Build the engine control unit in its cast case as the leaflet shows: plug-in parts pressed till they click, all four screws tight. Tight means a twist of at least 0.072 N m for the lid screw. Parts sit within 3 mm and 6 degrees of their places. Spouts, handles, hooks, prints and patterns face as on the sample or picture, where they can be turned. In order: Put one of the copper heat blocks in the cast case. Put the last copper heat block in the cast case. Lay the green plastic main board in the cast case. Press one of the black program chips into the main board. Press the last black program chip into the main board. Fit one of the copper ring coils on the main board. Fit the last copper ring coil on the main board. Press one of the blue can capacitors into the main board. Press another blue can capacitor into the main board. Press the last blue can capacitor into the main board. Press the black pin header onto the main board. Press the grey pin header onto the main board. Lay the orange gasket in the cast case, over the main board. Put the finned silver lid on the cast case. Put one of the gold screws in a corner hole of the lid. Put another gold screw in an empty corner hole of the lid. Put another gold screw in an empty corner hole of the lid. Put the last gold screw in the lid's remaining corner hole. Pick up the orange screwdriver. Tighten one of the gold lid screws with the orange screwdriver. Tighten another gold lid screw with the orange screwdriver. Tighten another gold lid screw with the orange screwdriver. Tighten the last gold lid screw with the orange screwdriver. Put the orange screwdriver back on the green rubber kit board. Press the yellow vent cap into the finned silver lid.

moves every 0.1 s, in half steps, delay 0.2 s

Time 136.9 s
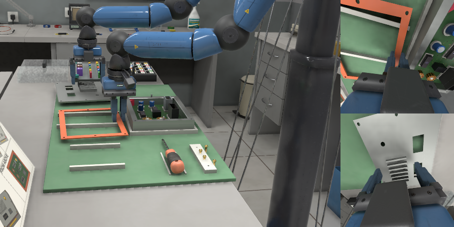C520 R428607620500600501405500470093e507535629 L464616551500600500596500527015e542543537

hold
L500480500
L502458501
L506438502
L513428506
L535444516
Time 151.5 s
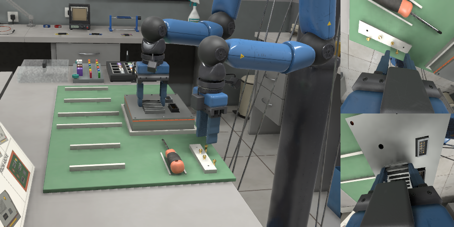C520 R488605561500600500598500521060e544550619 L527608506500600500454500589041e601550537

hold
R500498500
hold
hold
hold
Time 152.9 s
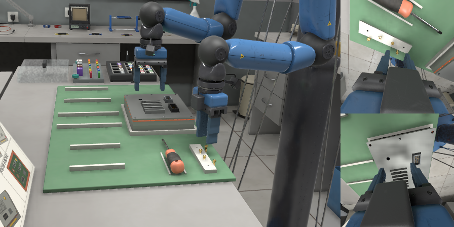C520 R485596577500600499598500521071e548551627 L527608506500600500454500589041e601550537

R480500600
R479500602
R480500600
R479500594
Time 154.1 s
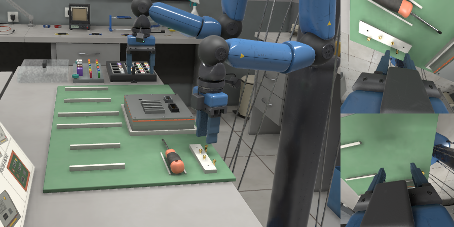C520 R475596624500600500598500521071e553552634 L527608506500600500454500589041e601550537

L504522501
L504526501
L502524501
L500514500
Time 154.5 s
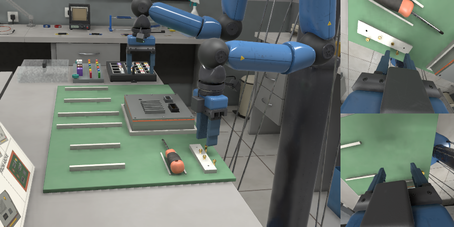C520 R475596624500600500598500521071e553552634 L528611506500600500454500589032e601550537

hold
hold
L500500500502500501473
hold
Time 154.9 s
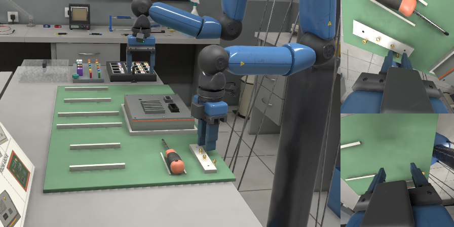C520 R475596623500600500598500521071e553552634 L528614506500600500454500589027e601550537

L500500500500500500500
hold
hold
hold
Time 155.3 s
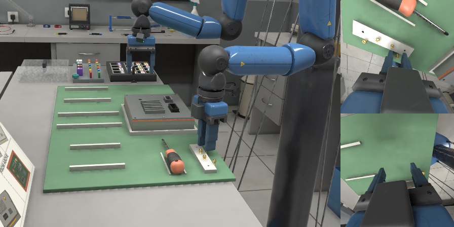C520 R475596624500600500598500521071e553552634 L528614506500600500454500589011e601550537

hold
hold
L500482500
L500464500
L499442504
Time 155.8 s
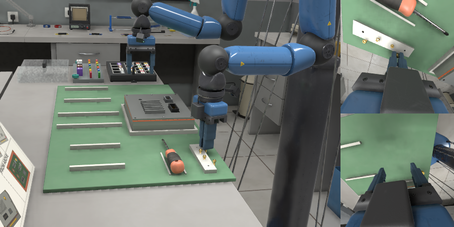C520 R475596623500600500598500521071e553552634 L528611506500600500454500589008e601550538

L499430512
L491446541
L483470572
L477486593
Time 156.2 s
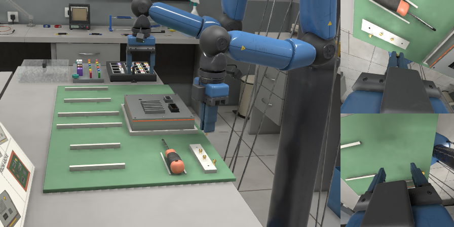C520 R475596623500600500598500521071e553552634 L526599512500600500454500589008e602550536

L477496603
L476502599
L479502587
L484502566
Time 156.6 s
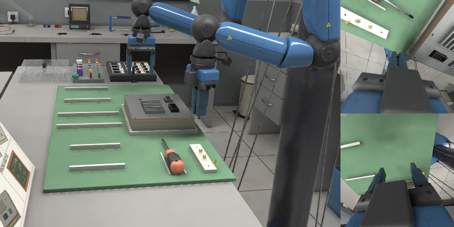C520 R475596624500600500598500521071e553552634 L522598531500600499454501589008e601550529

L490502547
L494500523
hold
L500500500
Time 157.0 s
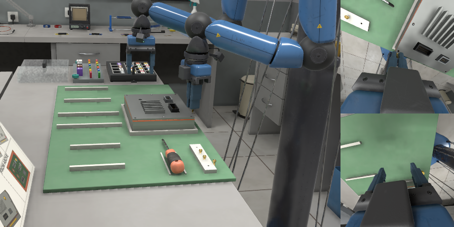C520 R475596624500600500598500521071e553552634 L519598541500600500454500589008e597551526

hold
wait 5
L500506500
L498512499
L498514499
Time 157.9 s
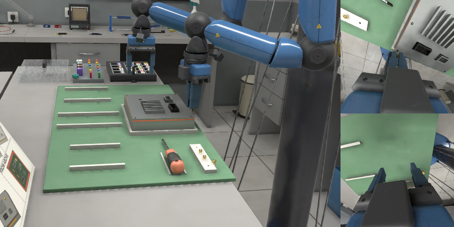C520 R475596624500600500598500521071e553552634 L519599541500600500454500589008e597551527

L498512499
L500512500
L500512500
hold
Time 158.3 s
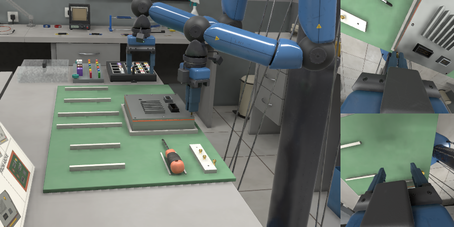C520 R475596624500600500598500521071e553552634 L519602541500600500454500589008e597551527

L502502501
hold
hold
L500504500
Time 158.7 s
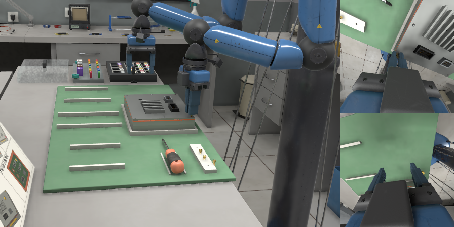C520 R475596623500600500598500521071e553552634 L519603541500600500454500589008e597551526

L500508500
L500510500
L500510500
hold
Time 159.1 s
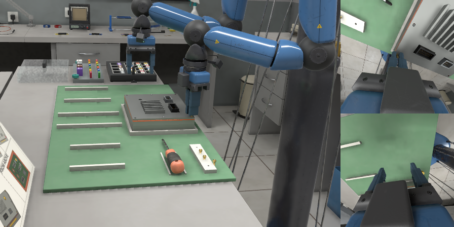C520 R475596623500600500598500521071e553552634 L519604541500600500454500589008e597551526

hold
L500500500500548500500
L500500500500596500500
L500500500500610500500
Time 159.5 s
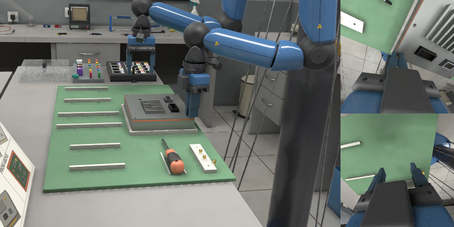C520 R475596623500600500598500521071e553552634 L519605541500600500459500591008e597551526

L500500500500610500500
L500500500500612500500
L500500500500612500500
L500500500500612500500
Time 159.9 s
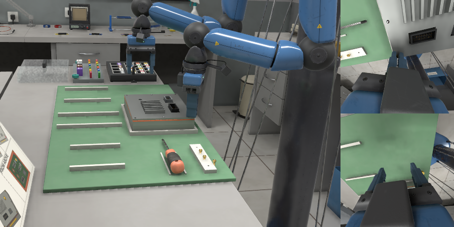C520 R475596624500600500598500521071e553552634 L519605541500600500549500587008e597551526

L500500500500612500500
L500500500500610500500
L500500500500612500500
L500500500500612500500
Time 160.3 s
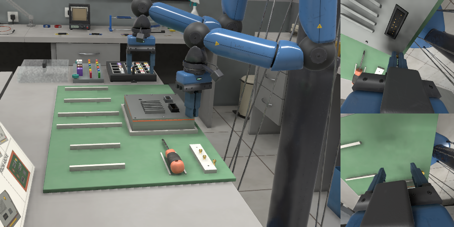C520 R475596624500600500598500521071e553552634 L519605541500600500595500531008e598551526

L500500500500612500500
L500500500500612500500
L500500500500612500500
L500500500500612500500
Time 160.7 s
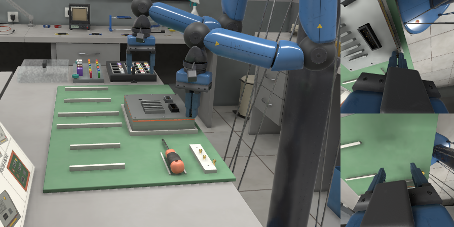C520 R475596623500600500598500521071e553552634 L519605541500600500586500449008e598551526

L500500500500604500500
L500500500500564500500
L500500500500522500500
hold
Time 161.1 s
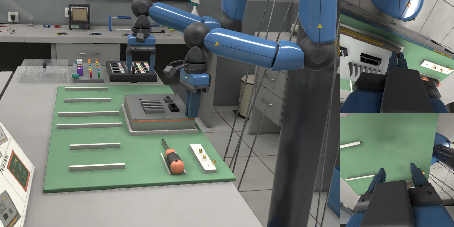C520 R475596623500600500598500521071e553552634 L519605541500600500525500403008e598551526

hold
L500500500500500500511
hold
hold
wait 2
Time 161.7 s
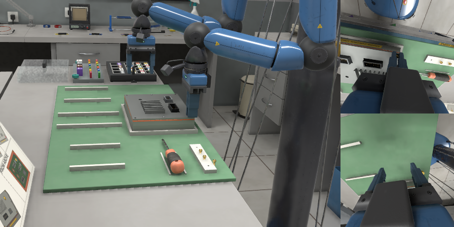C520 R475596624500600500598500521071e553552634 L519605541500600500521500402013e598551526

hold
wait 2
L501486498500498500500
L502476494500494500522
L502476476500476500500
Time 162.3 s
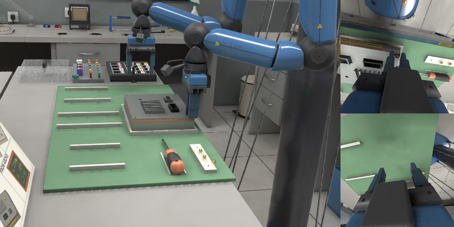C520 R475596623500600500598500521071e553552634 L519604541500600500522500402019e598551526

L505482458500454500500
L508490440500436500500
L507496427498426499500
L506500423498420499500
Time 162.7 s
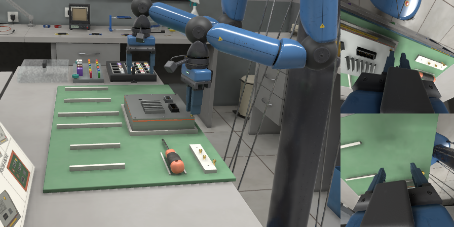C520 R475596624500600500598500521071e553552634 L520600532500600500551500414031e600551529

L507500425500418500500
L507500425500420500500
L506500423498420499500
L506500423498420499500
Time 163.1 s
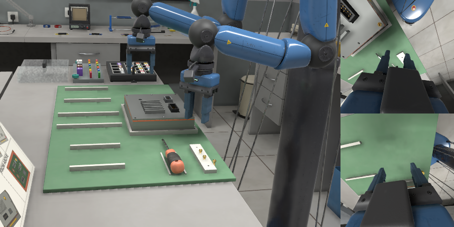C520 R475596624500600500598500521071e553552634 L522600514500600501594500466041e599551533

L507502427498424499500
L507516444498442499500
L503530464498464499500
L500536484498482499500
